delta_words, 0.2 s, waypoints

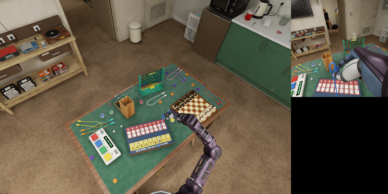R 132 995 553, -73 68 -3, -4 0 100, 1, tips 12 30 105, 13 50 106, 6 37 55, -8 35 48, -18 35 44. Base. Camera 1472, 0 81 59, 100 0 0

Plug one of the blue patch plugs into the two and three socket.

R right 2 near 2 close 1t501508498i501491497m500500499r500500500l500500500 B500500500
